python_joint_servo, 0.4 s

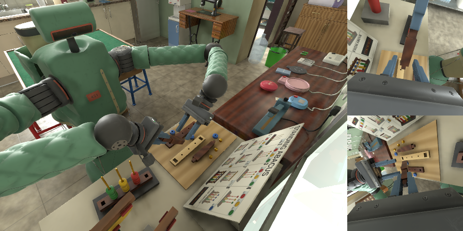R joints 119 56 -106 125 -63 44 78, 645 -86 216, 18 68 -71, -20 -68 -71, 13. L joints 93 43 -80 112 122 -65 -39, 671 -2 182, -17 -67 -73, -97 25 0, 42. Torso joints 450. Camera 877 -355 675, -41 58 -70, 81 58 0
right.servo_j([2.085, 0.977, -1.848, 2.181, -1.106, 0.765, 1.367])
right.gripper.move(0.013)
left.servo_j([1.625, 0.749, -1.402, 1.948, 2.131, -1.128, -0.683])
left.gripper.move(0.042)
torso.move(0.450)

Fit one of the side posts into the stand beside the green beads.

right.servo_j([2.210, 1.045, -1.850, 2.292, -1.083, 0.921, 1.459])
right.gripper.move(0.000)
left.servo_j([1.771, 0.668, -1.592, 1.868, 1.895, -1.390, -0.599])
torso.move(0.451)
